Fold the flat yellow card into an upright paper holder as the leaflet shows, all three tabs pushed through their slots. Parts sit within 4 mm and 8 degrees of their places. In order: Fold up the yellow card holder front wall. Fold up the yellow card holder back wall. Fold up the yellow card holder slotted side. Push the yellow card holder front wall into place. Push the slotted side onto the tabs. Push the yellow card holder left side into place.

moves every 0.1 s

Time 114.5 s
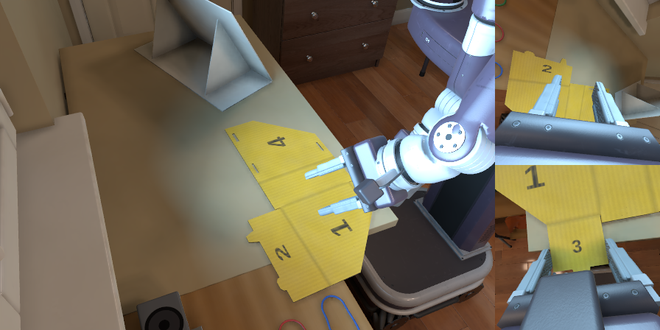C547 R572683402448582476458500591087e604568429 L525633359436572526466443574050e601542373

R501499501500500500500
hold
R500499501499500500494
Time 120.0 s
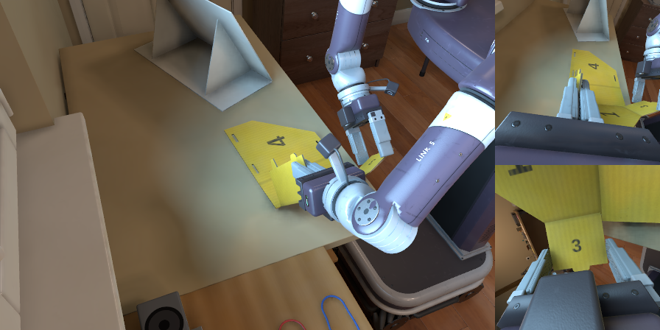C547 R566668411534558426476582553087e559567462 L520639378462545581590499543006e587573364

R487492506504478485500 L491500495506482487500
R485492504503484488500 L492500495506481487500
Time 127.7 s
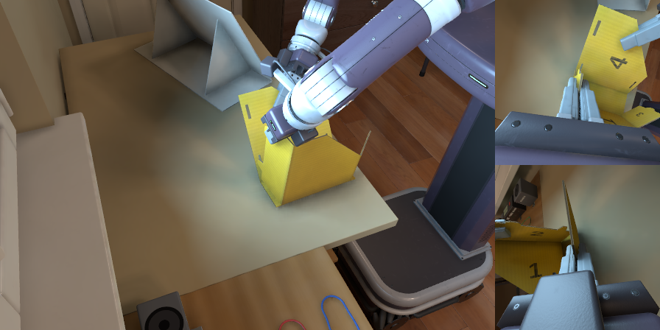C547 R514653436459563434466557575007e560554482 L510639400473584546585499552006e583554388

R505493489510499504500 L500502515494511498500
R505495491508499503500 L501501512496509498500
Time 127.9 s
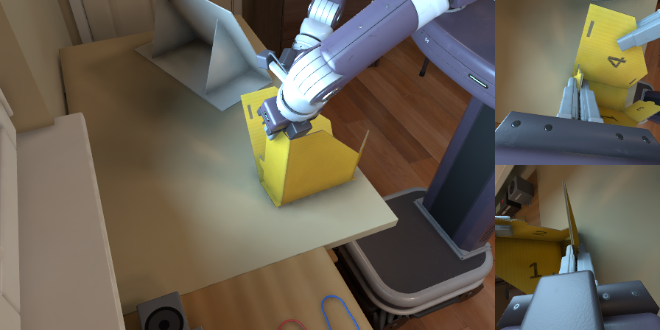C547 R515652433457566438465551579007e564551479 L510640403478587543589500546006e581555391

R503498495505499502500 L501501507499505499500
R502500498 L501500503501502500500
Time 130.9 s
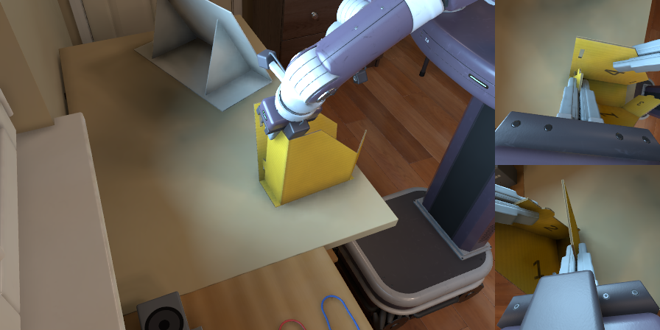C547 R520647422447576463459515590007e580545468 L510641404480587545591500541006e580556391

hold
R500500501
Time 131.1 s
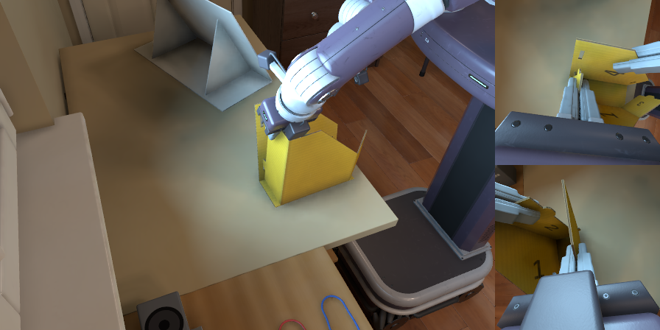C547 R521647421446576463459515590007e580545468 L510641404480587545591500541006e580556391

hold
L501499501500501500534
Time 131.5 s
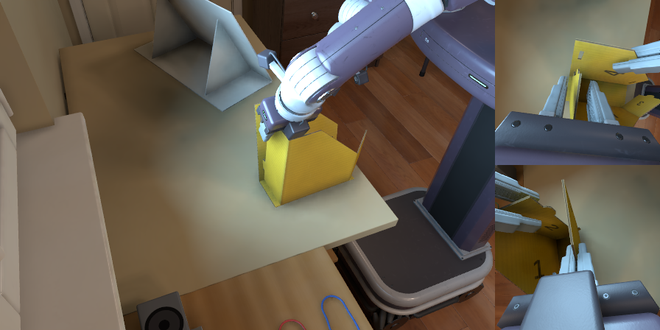C547 R521647421447576463459515590007e580545468 L510641404480587545591500541041e580556391

R500502501
L501497499
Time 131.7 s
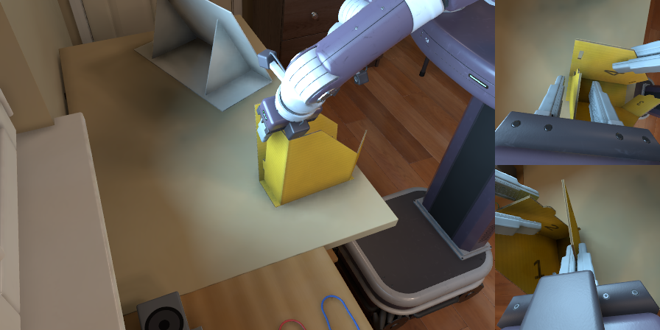C547 R521647421447576463459515590007e580545468 L510641404480587545591500541040e580556391

L503488494
L507477488500499500500
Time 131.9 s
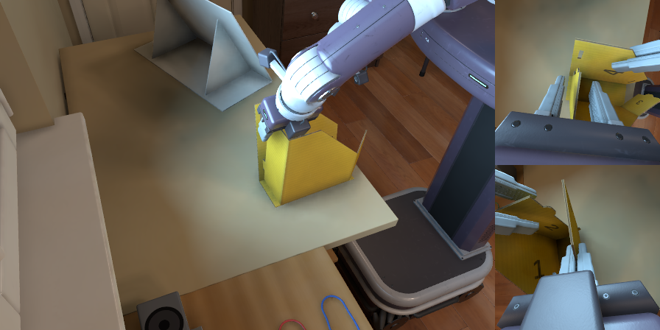C547 R521647421447576463459515590007e580545468 L511639403480587545591500541040e581555391

L516469481502497499500
L526468476504494499500
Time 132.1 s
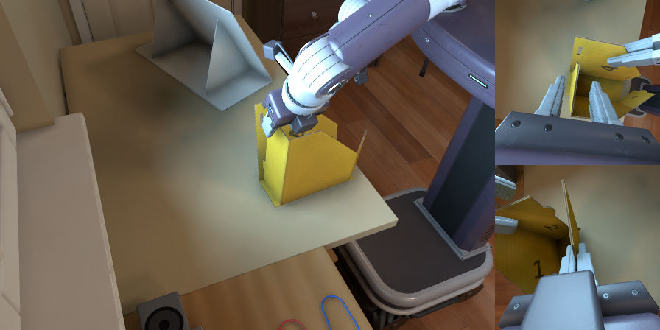C547 R521647421447576463459515590007e580545468 L513632399479587546590499543040e584550389

L541479475507488499500
L555495479510483498500
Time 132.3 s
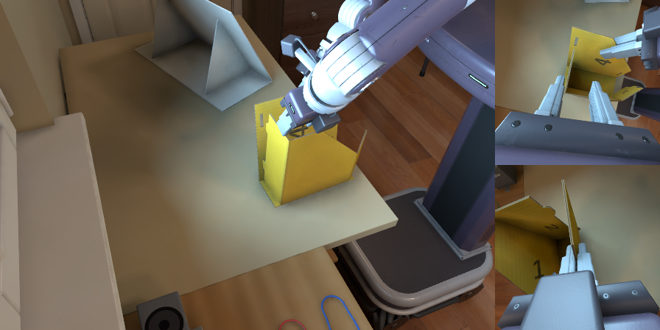C547 R521647421447576463459515590007e580545468 L521627394476584548587497550040e591544387

L560511492511482497500
L559522507510483497500
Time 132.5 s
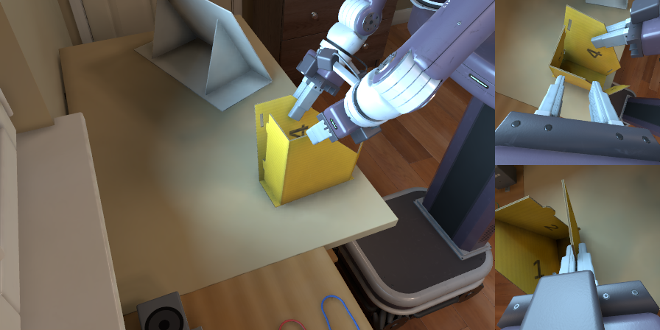C547 R521647421447576463459515590007e580545468 L534629391470581551579491561040e599539385

L555530518509484498500
L553533525508485498500
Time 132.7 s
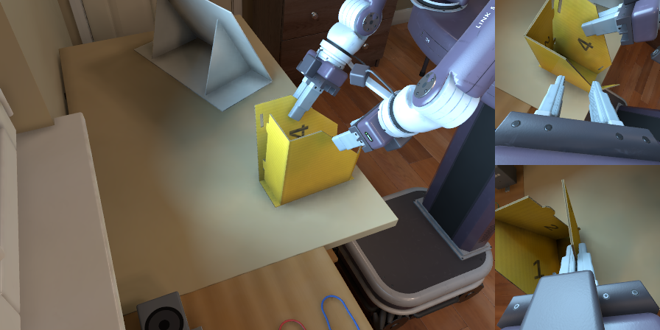C547 R521647421447576463459515590007e580545468 L545636394464577552571486569040e604538385

L552535527508486497500
L551535527508487497500e508513497
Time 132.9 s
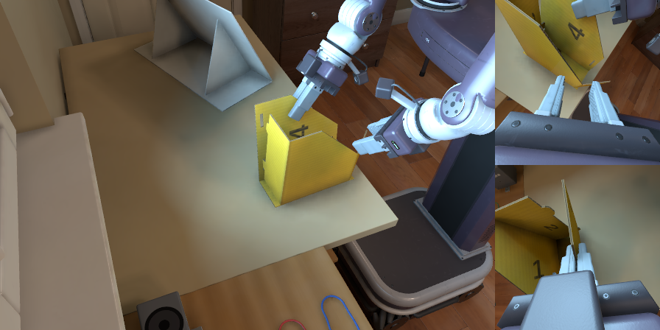C547 R521647421447576463459515590007e580545468 L556643400460575553563481575040e608539385

L547536529508487498500
L540537533508486498500
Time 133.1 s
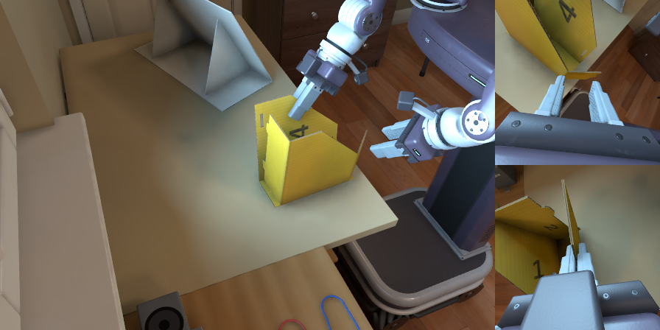C547 R521647421447576463459515590007e580545468 L566651406455572553555475580040e609543384

L522536538507487498500
L505533541506488499500
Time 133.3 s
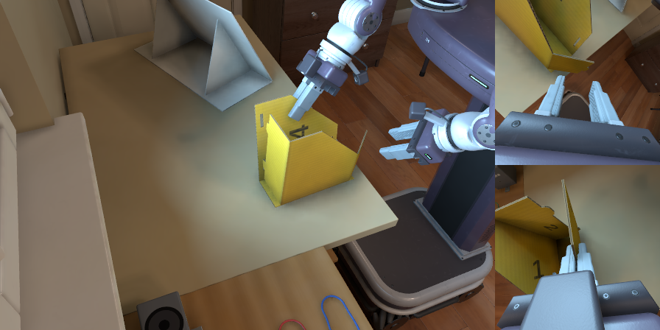C547 R521647421446576463459515590007e580545468 L572659414451569553547470583040e607551386

L495527536504491499500
L490519528503494499500
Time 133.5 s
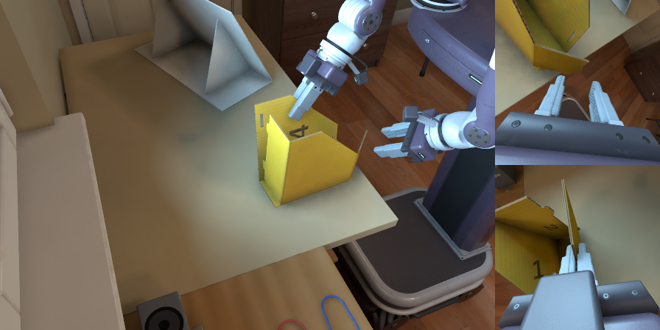C547 R521647421447576463459515590007e580545468 L571666422448568551541467585040e603558392

L481508521502497500500
L475500515
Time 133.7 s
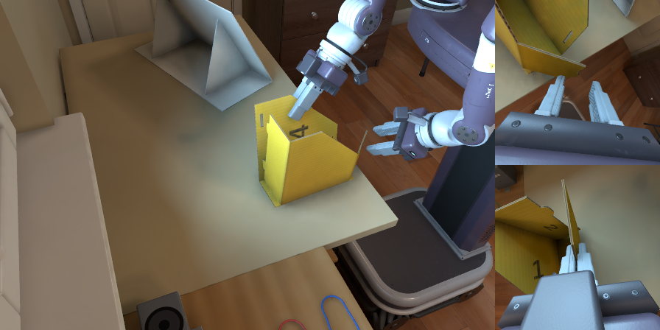C547 R521647421447576463459515590007e580545468 L567668427447567551538465586040e600561397

L476496509
L481496504
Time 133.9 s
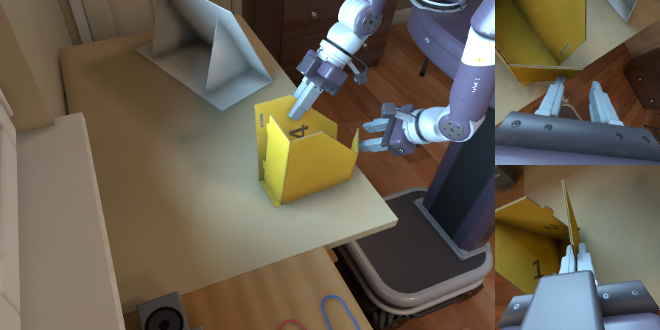C547 R521647421447576463459515590007e580545468 L562668429447567551538465586040e599560399

L484498501
L487499499
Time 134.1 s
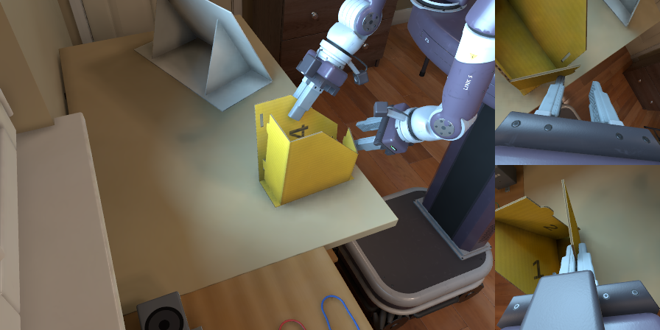C547 R521647421447576463459515590007e580545468 L559668429447567551538465585040e598560400

L490498498
L493498498
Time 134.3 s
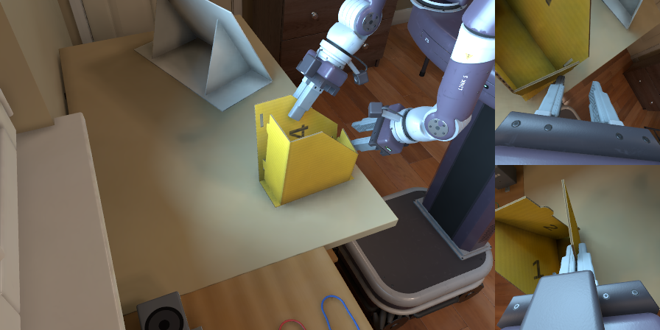C547 R521647421447576463459515590007e580545468 L556667429447567551538465585040e597560400

L496499499
hold
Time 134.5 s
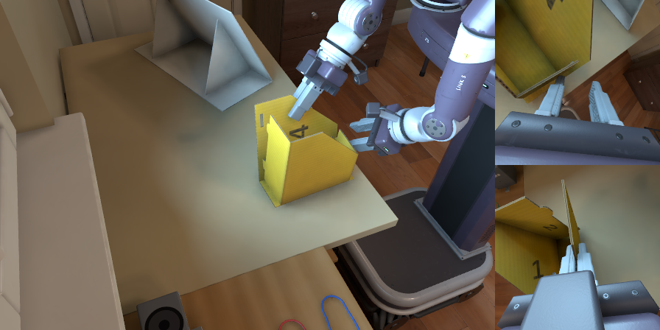C547 R521647421447576463459515590007e580545468 L556667428447567552538465585040e597561399

hold
hold
hold
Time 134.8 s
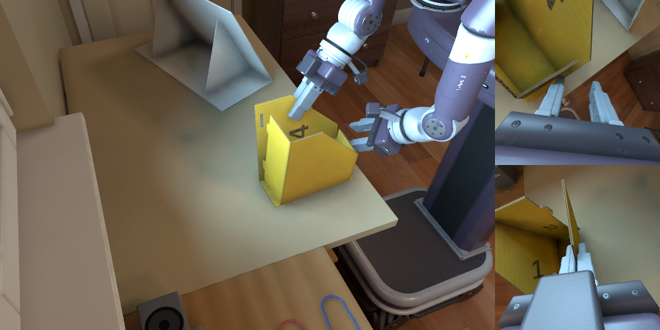C547 R521647421447576463459515590007e580545468 L555667428447567551538465585040e597561399

R501501499502500500500 L499499500
R501501498503500501500 L498499499
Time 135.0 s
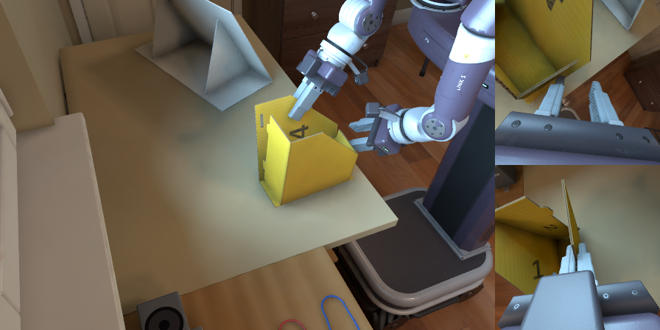C547 R521646421446576464459513590007e580545467 L555667428447567551538465586040e597561399

hold
R501501500
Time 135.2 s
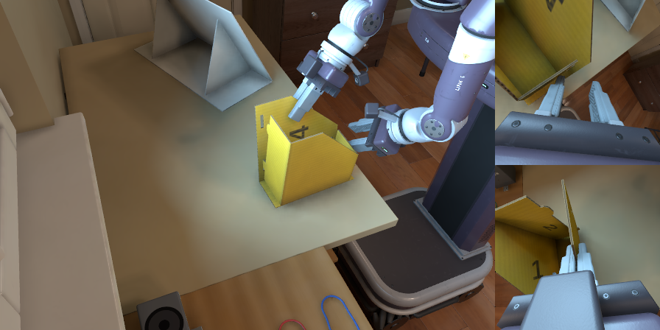C547 R521646420446576465459513590007e579544466 L555667428447567551538465585040e597561399

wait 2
R501502501501500500500
hold
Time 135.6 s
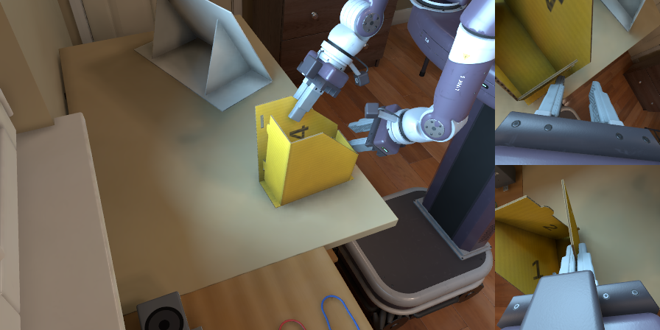C547 R521646420446576465459512590007e579544466 L555667428447567551538465586040e597561399

hold
R502501500502500500500
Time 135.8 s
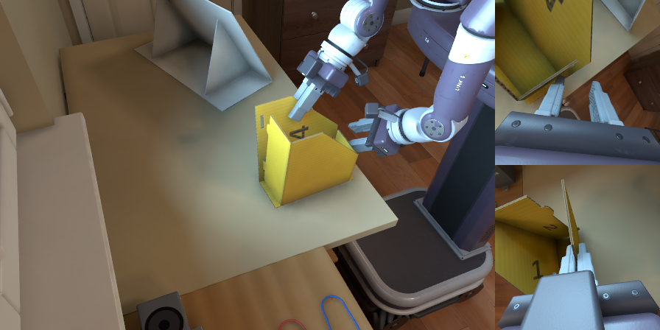C547 R521646420446576465459512590007e579544466 L555667428447567551538465586040e597561399

R502501499502500501500
R502501497503500501500
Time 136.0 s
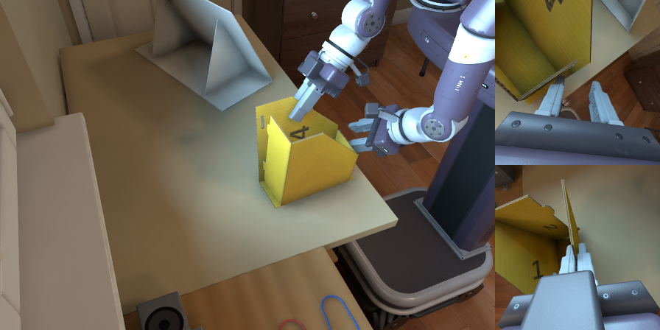C547 R521646420445577466459511590007e579544465 L555667428447567551538465586040e597561399

R503501497504500502500
R503500496505500502500
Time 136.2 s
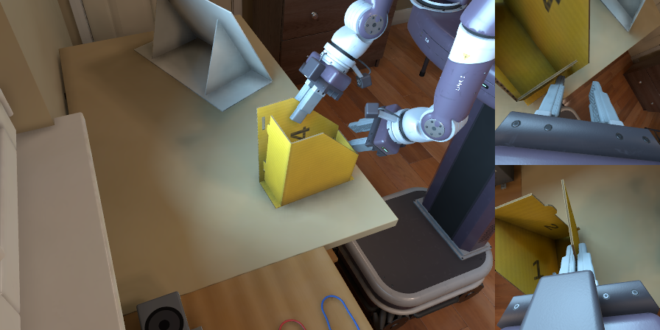C547 R521646419444577468458508591007e579543464 L555667428447567551538465586040e597561399

R503501496505500502500
R503501497504500502500
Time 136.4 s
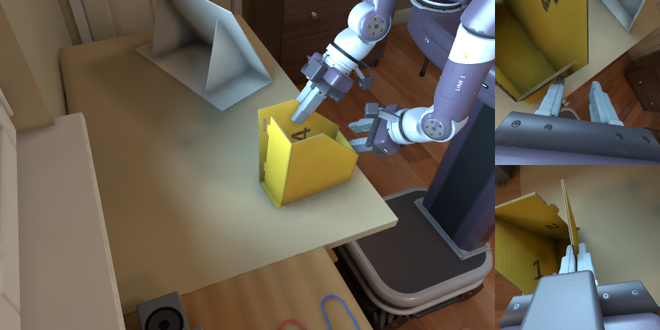C547 R522646418443577470458504591007e579543461 L555667428447567551538465586040e597561399

R503502498503500501500
hold
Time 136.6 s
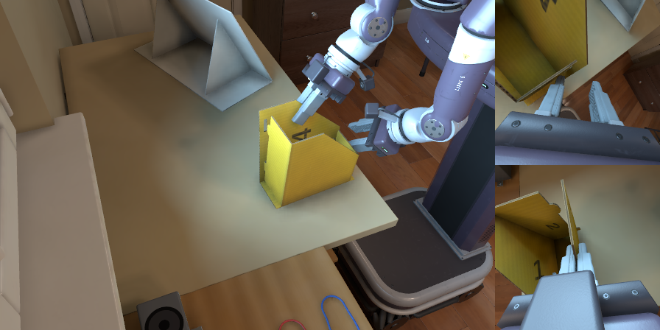C547 R522646417443577471458503591007e579542460 L555667428447567551538465585040e597561399

hold
hold
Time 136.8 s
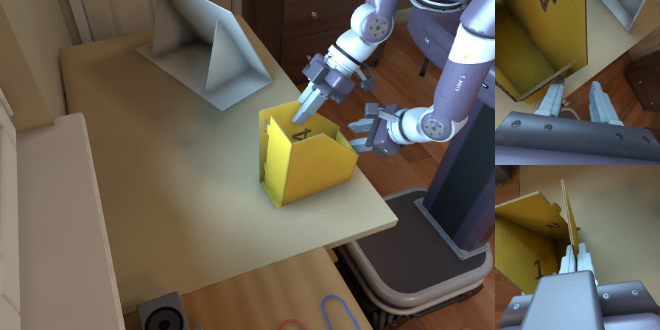C547 R522646417443577471458503591007e579542460 L555667428447567551538465585040e597561399

L511494498
R501502500502500501500 L521488492499502501500
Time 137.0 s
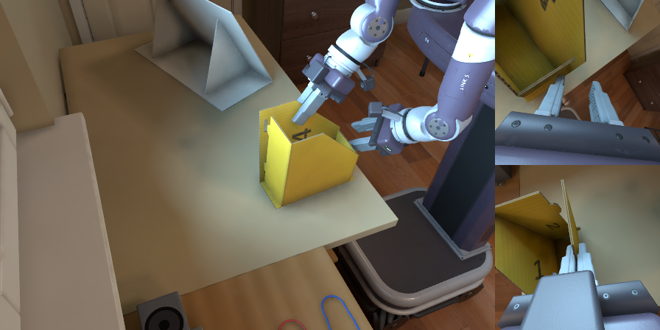C547 R522646417443577471458503591007e579542460 L558666427447567551538465586040e598560399

L522483478498508504500
L517481464496515507500
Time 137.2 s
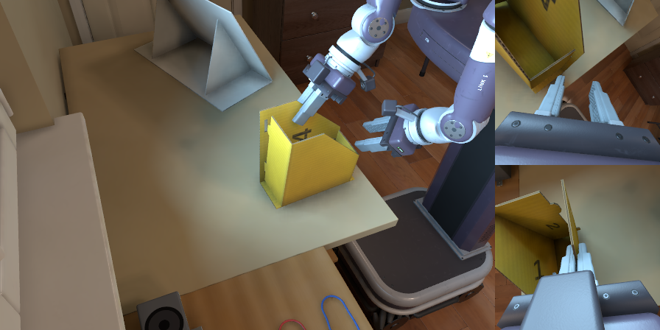C547 R522646417443577472458502591007e579542459 L562662421448566554546469583040e601556395

L512480456494519508500
L507480453494520509500
